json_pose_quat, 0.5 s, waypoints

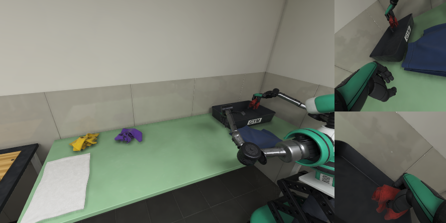R 769 -176 167, 30 3 -95, 95 10 30, 11, tips 7 26 125, 22 51 126, 1 52 128, -12 51 122, -28 49 110. L 537 326 149, 6 -6 -100, -71 70 -9, 19, tips 15 -30 124, 21 -64 125, 4 -64 126, -13 -64 121, -28 -66 109. Base. Camera -278 1108 774, 84 -31 -45, -34 -94 1
{"right": {"position": [0.769, -0.176, 0.167], "rotation": [0.100, 0.661, 0.735, 0.114], "gripper": 0.011, "thumb": [0.007, 0.026, 0.125], "index": [0.022, 0.051, 0.126], "middle": [0.001, 0.052, 0.128], "ring": [-0.012, 0.051, 0.122], "little": [-0.028, 0.049, 0.110]}, "left": {"position": [0.537, 0.326, 0.149], "rotation": [0.019, -0.384, 0.922, -0.038], "gripper": 0.019, "thumb": [0.015, -0.030, 0.124], "index": [0.021, -0.064, 0.125], "middle": [0.004, -0.064, 0.126], "ring": [-0.013, -0.064, 0.121], "little": [-0.028, -0.066, 0.109]}, "base": [0.000, 0.000, 0.000]}

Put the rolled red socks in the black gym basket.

{"right": {"position": [0.829, -0.231, 0.124], "rotation": [0.109, 0.693, 0.703, 0.113], "gripper": 0.000, "thumb": [0.020, 0.074, 0.105], "index": [0.018, 0.027, 0.114], "middle": [0.005, 0.037, 0.119], "ring": [-0.011, 0.046, 0.120], "little": [-0.028, 0.048, 0.109]}, "left": {"thumb": [0.015, -0.029, 0.124], "index": [0.021, -0.063, 0.125]}}
